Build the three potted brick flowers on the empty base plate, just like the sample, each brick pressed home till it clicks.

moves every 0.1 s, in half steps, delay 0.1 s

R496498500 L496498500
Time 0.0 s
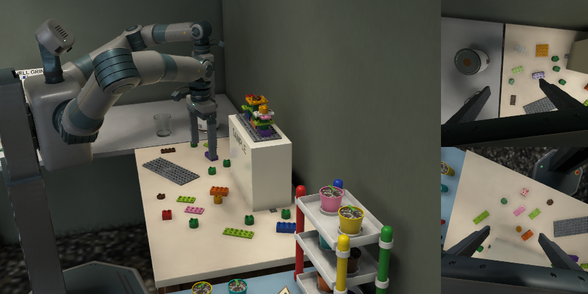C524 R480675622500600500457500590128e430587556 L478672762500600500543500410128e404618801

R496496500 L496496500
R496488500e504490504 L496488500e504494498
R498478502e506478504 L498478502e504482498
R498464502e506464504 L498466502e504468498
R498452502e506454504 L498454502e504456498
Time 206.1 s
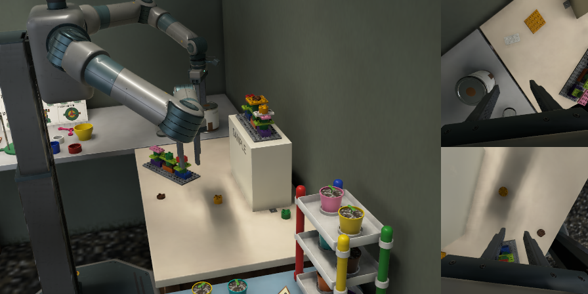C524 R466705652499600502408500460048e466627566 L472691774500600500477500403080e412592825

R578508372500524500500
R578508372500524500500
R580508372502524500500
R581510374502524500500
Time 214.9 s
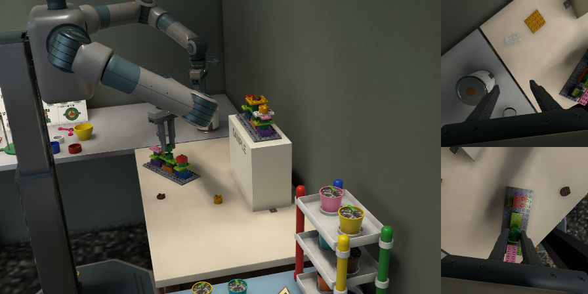C524 R441708702500600500427500432030e477640625 L472691774500600500477500403080e412592825

R499498496
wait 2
R499508496
R499516496
R499518496
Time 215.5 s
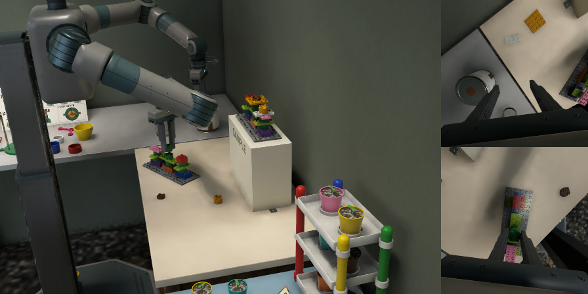C524 R441709701500600500427500432030e477640625 L472691774500600500477500403080e412592825

R500516498502500500500
R500510498
R498510498
R498514498
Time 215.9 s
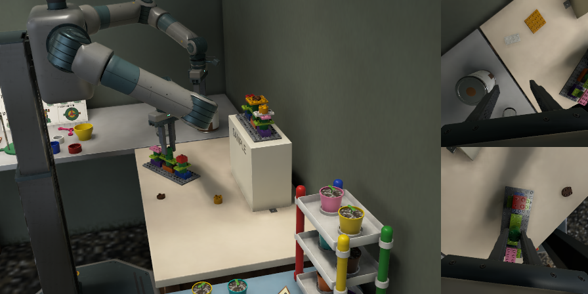C524 R441711701500600500427500432030e476642624 L472691774500600500477500403080e412592825

R498522498
hold
hold
R499510496
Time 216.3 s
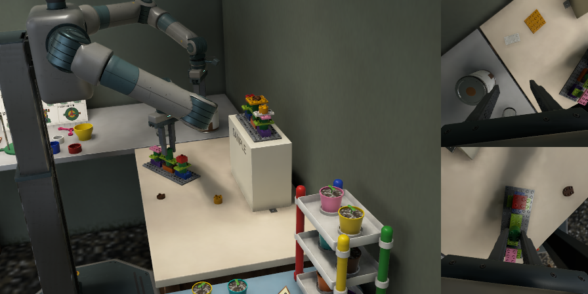C524 R441712701500600500427500432030e476642624 L472691774500600500477500403080e412592825

R499502496
hold
hold
hold
hold
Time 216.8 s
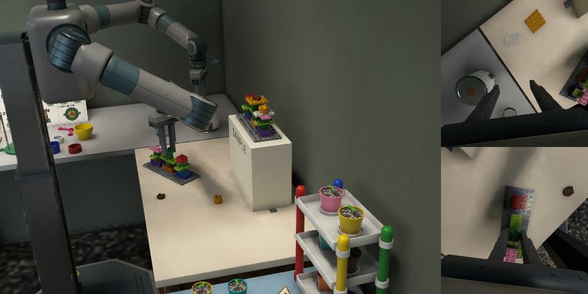C524 R441712701500600500427500432030e476642624 L472691774500600500477500403080e412592825

R498498498
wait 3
R498498498500500500518 L509506494500498500500
L523516490
R499498496 L549534481500496500500
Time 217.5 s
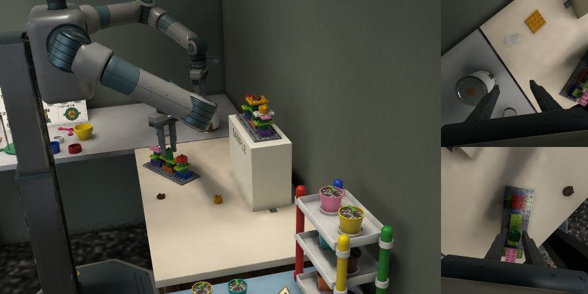C524 R441712701500600500427500432048e476642624 L473692774500600500478500403080e412592825

R501496496 L573550475500494500500
R501484496 L594566467500490500500
R501468494 L603576463500490498500
R507446481 L607580462500488498500
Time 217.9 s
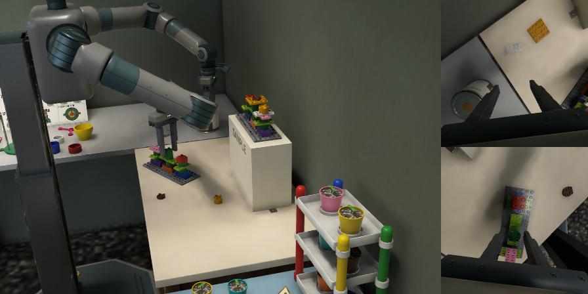C524 R441711701500600500427500432048e476642624 L484700770499600500481500402080e420597818

R516428463 L605584463502488498500
R532424431 L597586466502488498500
R545432402 L586588468502490498500
R557444380 L563576476
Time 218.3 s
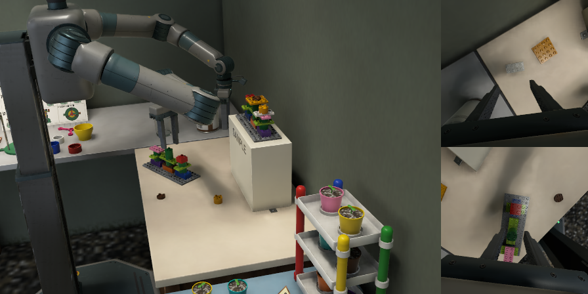C524 R444701695500600500427501432048e479636620 L501713765499600500487499401080e432607804

R562454371 L540560485502496498500
R564458369 L517536493
R563462367 L506516497
R566464368
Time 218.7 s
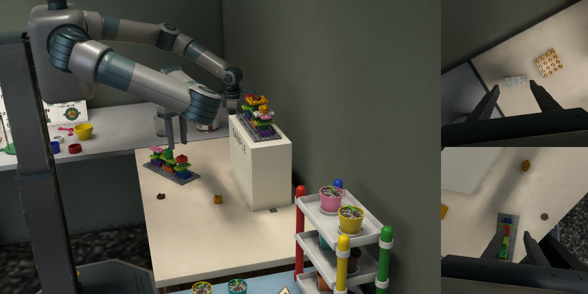C524 R454694675500600501427500432048e480627597 L507723762499600500490500401080e438616793

R566466368
R564474371
R559484377
R546500404
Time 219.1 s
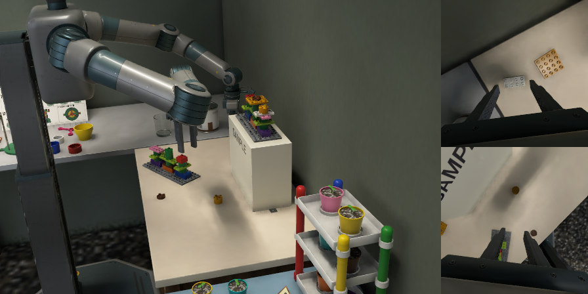C524 R465689654500600501427500432048e474617573 L508723762500600500490500401080e438616793

R531512435
R514514467
R506510487
hold
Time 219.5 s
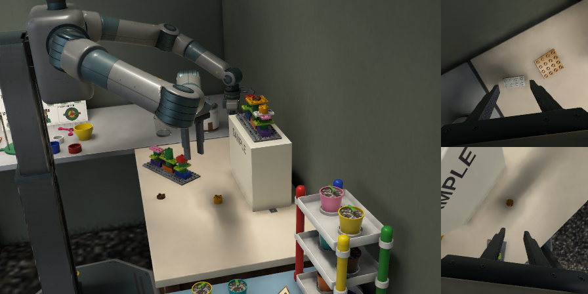C524 R470691644500600501427500432048e467614560 L508723762500600500490500401080e438617793

hold
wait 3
R496498503
R497498505 L496498503
hold
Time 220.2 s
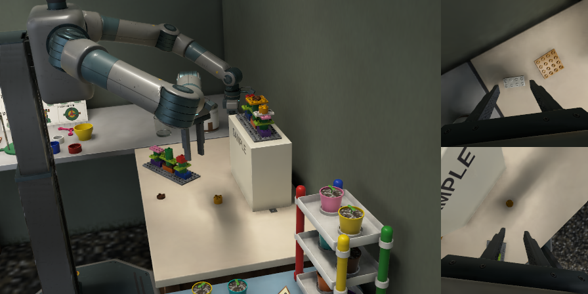C524 R470691644500600500427500432048e466614559 L508723762500600500490500401080e438616793

hold
hold
hold
L500516500
L500532500
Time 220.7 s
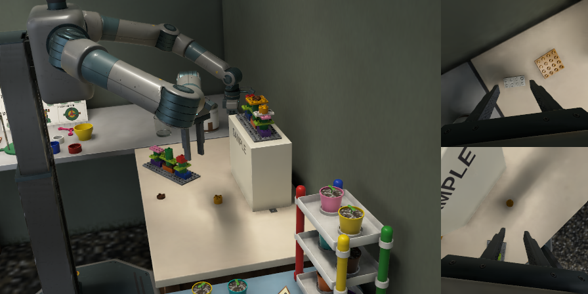C524 R470691644500600500427500432048e466614560 L507723763500600500490500401080e438616793

L500548500
L500548500
L498538500500498498500
R496498501 L498522500500498498492
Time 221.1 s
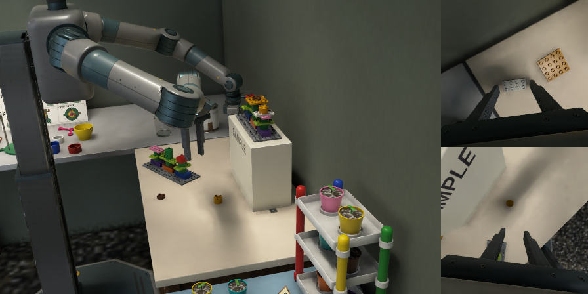C524 R470691644500600500427500432048e466614560 L508730763499600500490500401080e438621790

hold
L496502501500500500460
L496500501500500500460
L498500500500500500490
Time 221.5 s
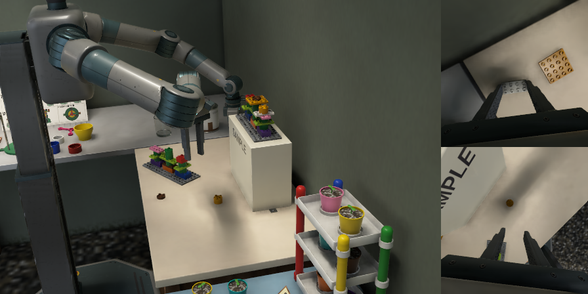C524 R470691644500600500427500432048e466614560 L508732763500600500491500400063e438623789

L498500500500500500490
L498498500500500500490
L496486501
L494470499
L482446493500504500500
L464430482500506500500
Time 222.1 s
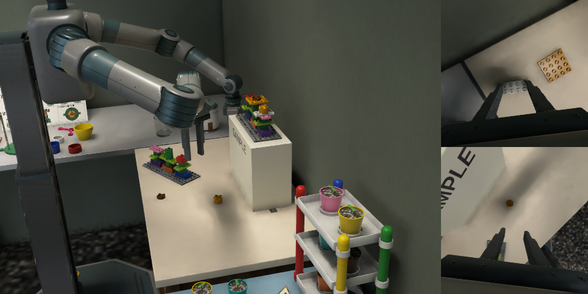C524 R470691644500600500427500432048e466614560 L508730762500600500490500400063e438622790

L437428467500514500500e487444549
L409438449500520500500e481444552
L389450439498526500500
L378460433498528502500
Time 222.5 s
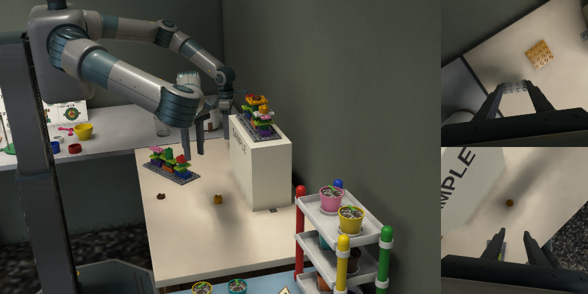C524 R470691644500600500427500432048e466614560 L499720757501600501483501401063e436613798

L376466431498530502500
L375470429498532502500
L375470429500534502500
L373472430500536502500
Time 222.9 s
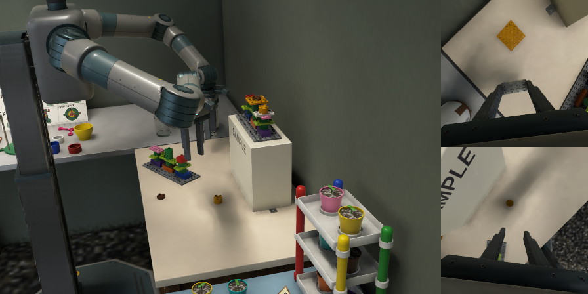C524 R470691644500600500427500432048e466614560 L480714746501600500467500406063e432608805

L373472429500534502500
L373474429498534502500e505492495
L375474429498534502500
L375476429498534502500
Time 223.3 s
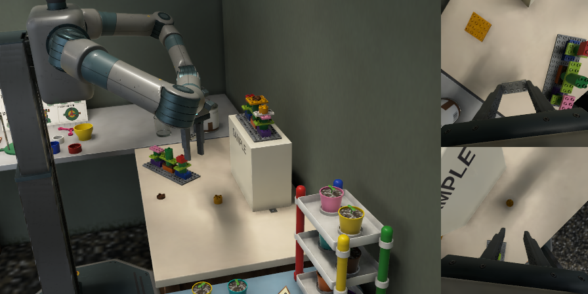C524 R470691644500600500427500432048e466614560 L461710735501600500450501413063e431606806

L375478429500532502500
L375480429500532500500
L378486433500528500500
L387494437500526500500
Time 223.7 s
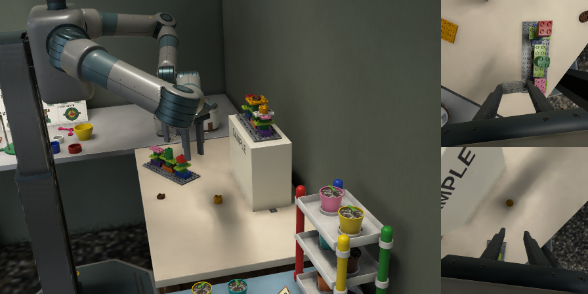C524 R470691644500600500427500432048e466614560 L442707724501600500436501423063e434607802

L412506451498520502500
L439516468500514502500
L467516484
R498498502
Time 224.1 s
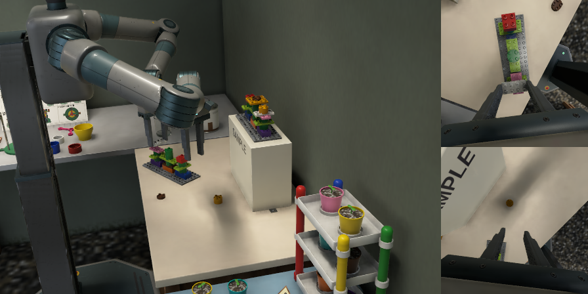C524 R470691644500600500427500432048e466614560 L428708716500600500428500431063e437612796

hold
hold
hold
L496506501
L496514501
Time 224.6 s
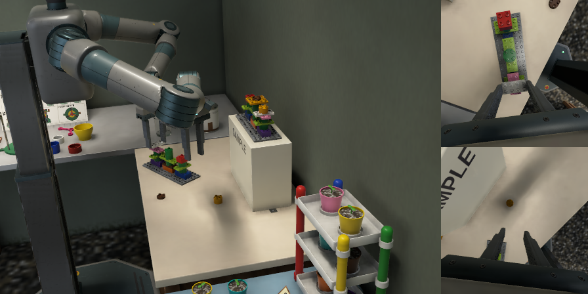C524 R470691644500600500427500432048e466614560 L427709716500600500427500431063e438614795

L496518501
L498516500
L500510500498498498500
L500504502
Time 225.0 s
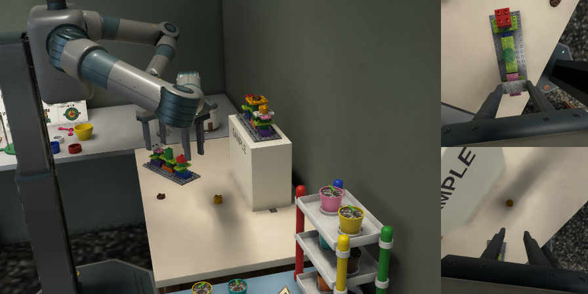C524 R470691644500600500427500432048e466614560 L427712716500600500427500431063e437616794

hold
L496502503500500500500
hold
L498502500
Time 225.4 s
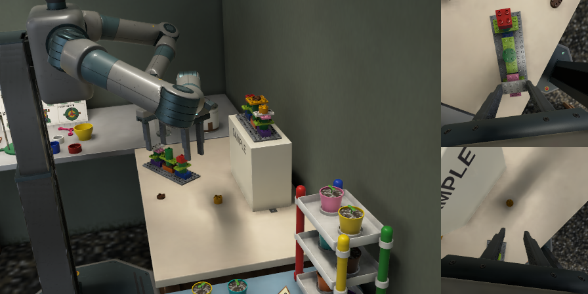C524 R470691644500600500427500432048e466614560 L427712716500600500428500431063e437616795

L498504500
L498506500
L498514502
L498522502
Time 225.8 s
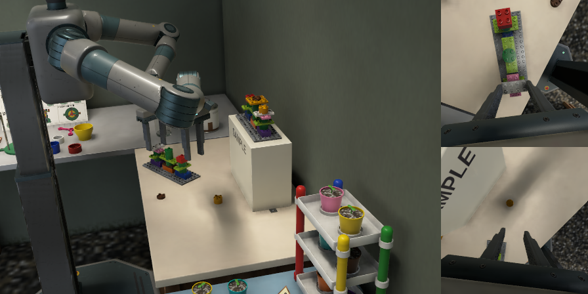C524 R470691644500600500427500432048e466614560 L427712716500600500428500431063e437616795

L496522503
hold
L496508503
L496502503
L496500503
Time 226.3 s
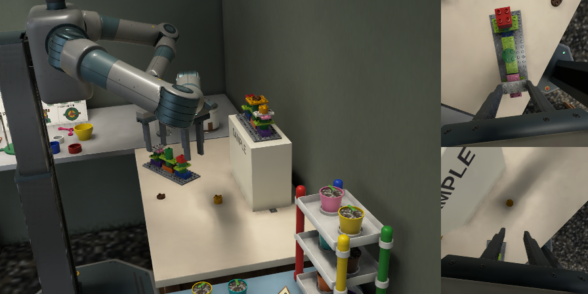C524 R470691644500600500427500432048e466614560 L427713716500600500428500431063e437617795

hold
hold
hold
R504506497500506500500 L496500501500498500517
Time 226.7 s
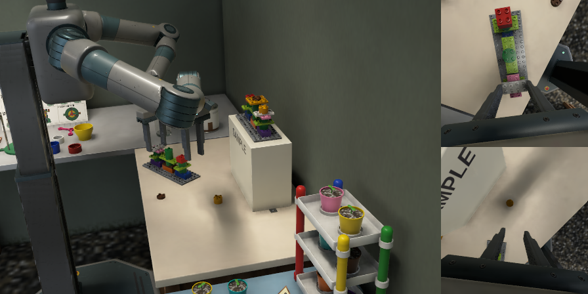C524 R470691644500600500427500432048e466614560 L427713716500600500428500431063e437617795

R513518494500516500500 L496498501
R528540487500534500500 L498496500
R542558482500550500500 L498492500
R551572477500566500500 L498484500500502500500
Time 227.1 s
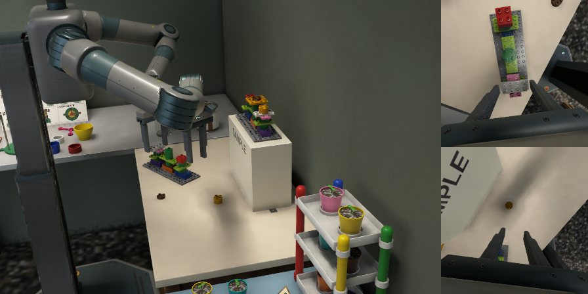C524 R473694643500600500420500440048e466615559 L427713716500600500428500430080e437617795

R557578476500574498500e487530498 L501470504e507472503
R557582476500578498500 L507448515500498500500e503450516
R555582476500580498500 L516430532500494498500
R549586477500578500500 L528426562500486500500
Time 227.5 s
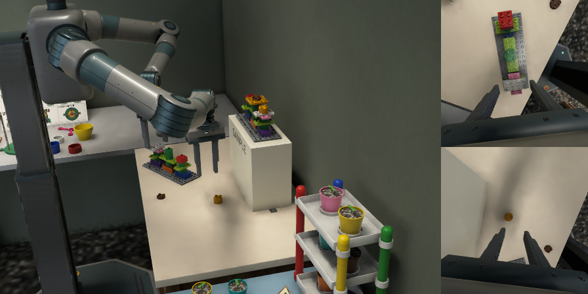C524 R482707639500600500403500475048e463620558 L428708717500600500428500430080e437613795

R541584480500572500500 L541432590500480500500
R528572487500556498500 L553442612500476500500
R517554493500540498500 L559450621500472500500
R506532499500522498500 L561456625500470500500
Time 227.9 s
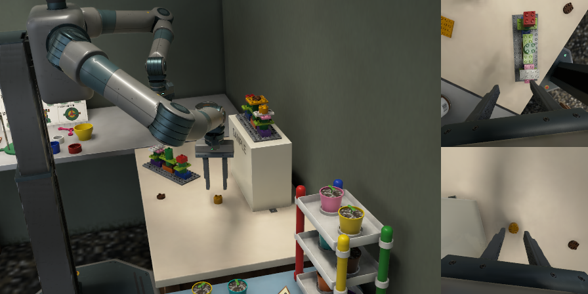C524 R488720636499600500401499512048e461626559 L435697730500600500436500424080e431601807

R502516500 L562460627500470500500
L562462627500470500500
L562466627502470500500e422456563
L559474623502472500500e432466551
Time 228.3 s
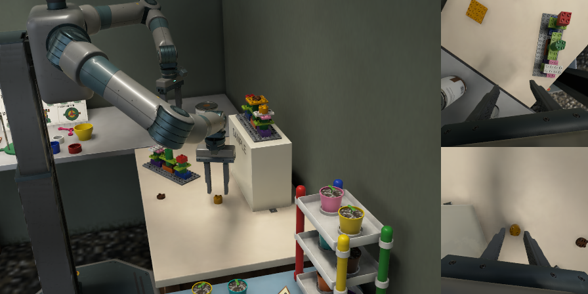C524 R489723636500600500402500519048e461628560 L444691750500600499449499414080e417593822

L555484614502476500500e442476539
L542500588502482498500e460494528
L527512558500488498500e478504514
L514514530
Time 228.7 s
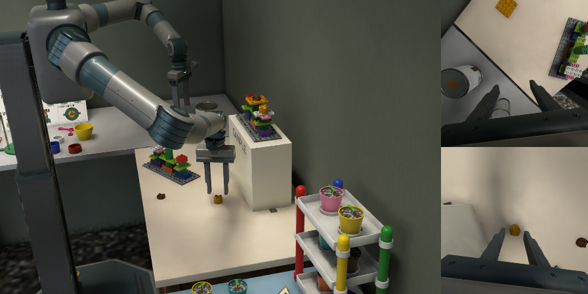C524 R489723636500600500402500519048e461629560 L453689766500600500460500408080e407588829

L504510513500496500500
L501504504
hold
hold
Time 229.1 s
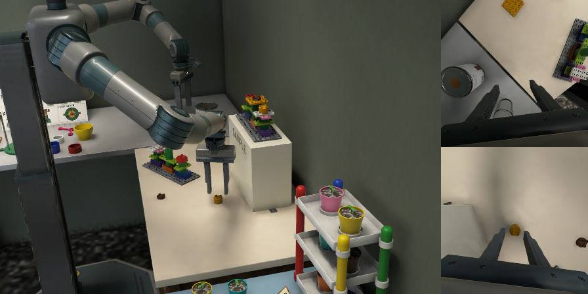C524 R489723636500600500402500519048e461629560 L454691769500600499462499407080e405589830

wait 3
L498500498
hold
hold
R496512499 L498498498
R496528499
R494540499
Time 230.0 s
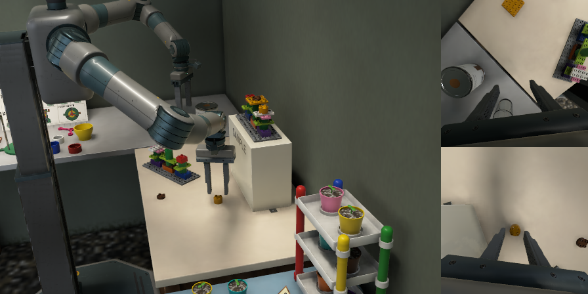C524 R489724636500600500402500518048e461629560 L454691769500600500462499407080e405589829

R496540499
R496530501
R498520500500502500492
R498508500500500500500
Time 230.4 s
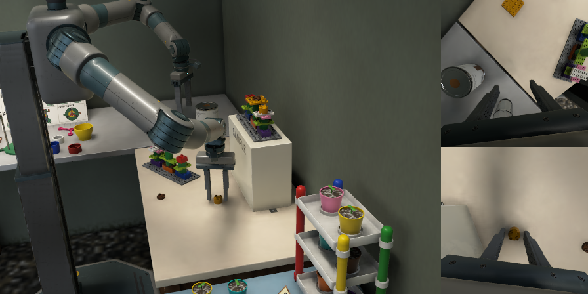C524 R488730636500600500402500519048e460632561 L454691769500600500462500407080e405589829

R498502500500500500460
R498500500500500500460
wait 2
R498496500
R498482500
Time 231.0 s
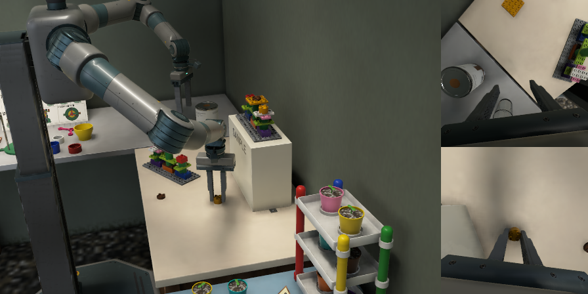C524 R488731636500600500402500519030e460632562 L454691769500600500462500407080e405589829

R494462503
R488432512500494498500
R476410527500488498500e518464501
R457406555500480500500
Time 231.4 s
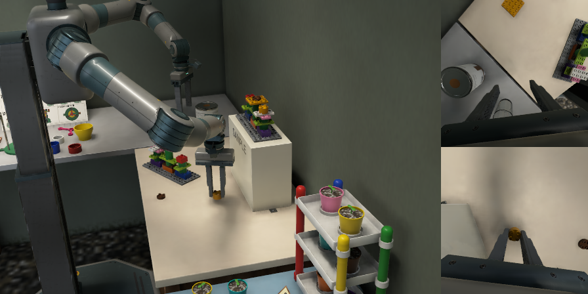C524 R488725637500600500402500518030e460631561 L454691769500600500462499407080e405589829

R437414580500472500500
R419430602500466502500
R411442614500462500500
R407452616498460502500
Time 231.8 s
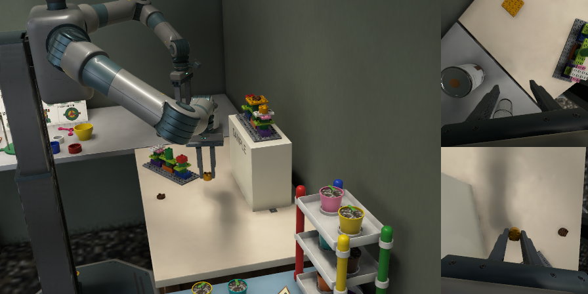C524 R478712649501600500400501503030e465627565 L454691769500600500462500407080e405589829

R406458619500458500500
R406464619500458500500e549522625
R404468621500456500500e545522636
R404472621500456500500e541520647
